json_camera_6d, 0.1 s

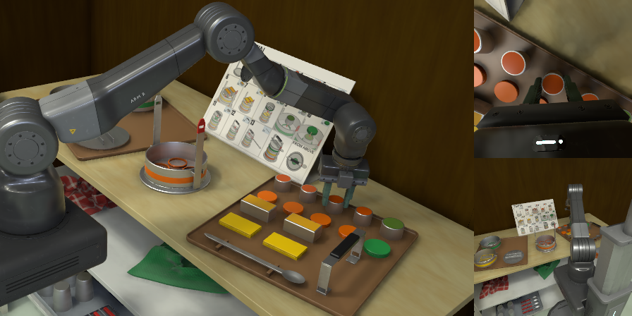R 240 105 1520, -10 79 60, 99 10 4, 41. Base. Camera 1552, 10 -88 -46
{"arm": {"position": [0.240, 0.105, 1.520], "rotation": [0.030, -0.604, 0.796, 0.995, 0.097, 0.036], "gripper": 0.041}, "base": [0.000, 0.000, 0.000]}

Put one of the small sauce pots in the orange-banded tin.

{"arm": {"position": [0.238, 0.082, 1.512], "rotation": [0.030, -0.605, 0.796, 0.995, 0.096, 0.035], "gripper": 0.028}, "base": [0.000, 0.000, 0.000]}
